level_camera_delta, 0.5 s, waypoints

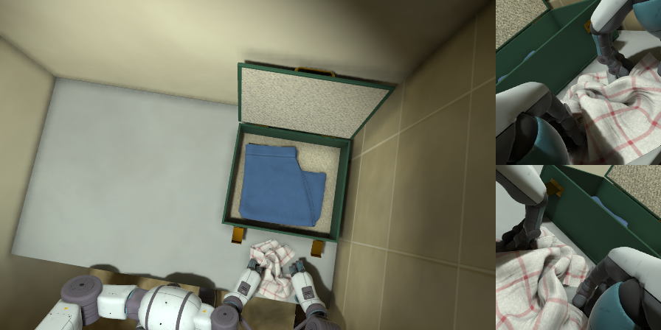R 172 1303 -216, -1 100 2, -18 -2 98, 44, tips 21 26 153, 30 90 154, 6 91 154. L 1 1307 -210, 0 100 1, -46 1 -89, 36, tips 22 -29 153, 30 -86 155, 6 -86 154. Base. Camera 1330, 0 99 15, 100 0 0

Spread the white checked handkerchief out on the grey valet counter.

R501509500500500500501t500500500i500500500m500500500 L500507500500500500499t500500500
